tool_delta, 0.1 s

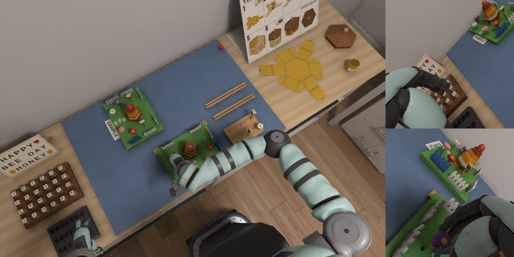R -60 1020 197, 1 100 -1, -52 2 86, 20, tips 13 22 105, 20 54 105, 6 54 106. L -293 847 -46, 0 100 0, 53 0 -85, 81, tips 13 10 103, 18 -89 104, 3 -89 105. Base. Camera 1098, 0 95 32, 100 0 0

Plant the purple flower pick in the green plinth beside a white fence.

R500501504501500501485t500505499i500497499m500497499 L500500500
